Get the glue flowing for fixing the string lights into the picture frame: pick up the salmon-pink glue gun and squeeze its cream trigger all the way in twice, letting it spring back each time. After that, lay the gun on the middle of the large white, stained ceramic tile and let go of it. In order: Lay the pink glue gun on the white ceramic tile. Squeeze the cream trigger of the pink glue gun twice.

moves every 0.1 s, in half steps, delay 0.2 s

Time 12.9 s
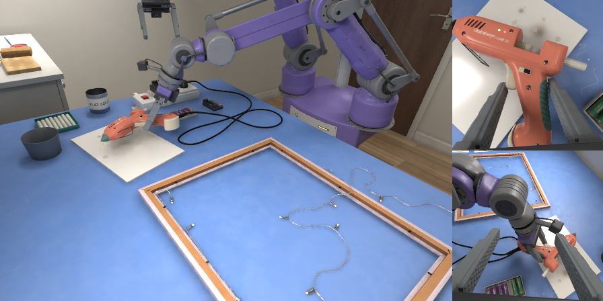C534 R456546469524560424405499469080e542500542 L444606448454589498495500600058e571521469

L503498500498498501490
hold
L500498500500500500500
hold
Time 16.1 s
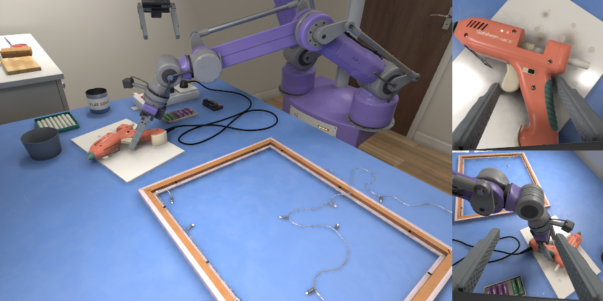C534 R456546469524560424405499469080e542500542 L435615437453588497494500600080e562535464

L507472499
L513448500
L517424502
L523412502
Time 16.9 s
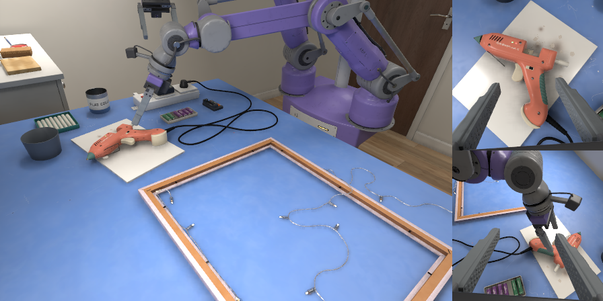C534 R456546469524560424405499469080e542500542 L442590438453588497494500600080e571522466

L518436500
L511462501
L506484501
hold
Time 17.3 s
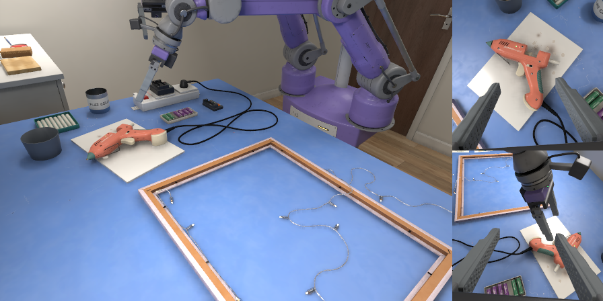C534 R456546469524560424405499469080e542500542 L446576438453588497494500600080e576516467

hold
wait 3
L497502500
hold
hold
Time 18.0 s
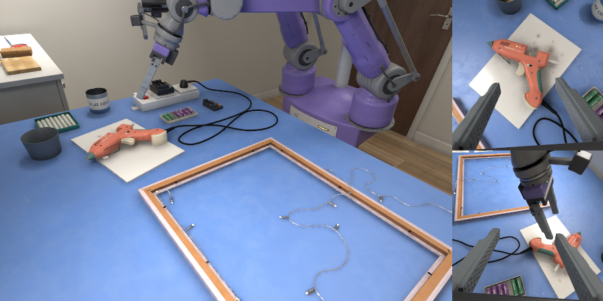C534 R456546469524560424405499469080e542500542 L446575438453588497494500600080e576516467

hold
hold
hold
hold
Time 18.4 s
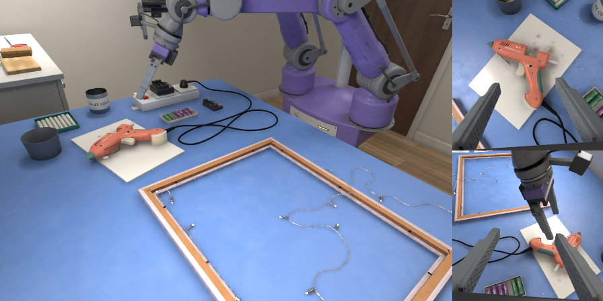C534 R456546469524560424405499469080e542500542 L446575438453588497494500600080e576516467

hold
hold
hold
hold
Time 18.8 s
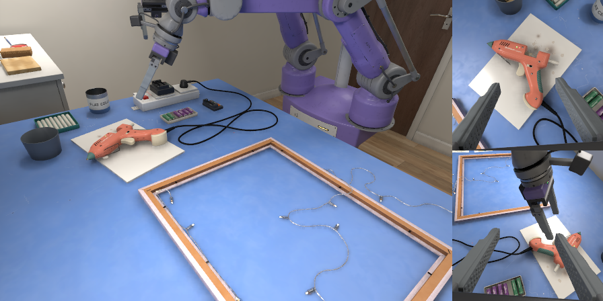C534 R456546469524560424405499469080e542500542 L446575438453588497494500600080e576516467

done
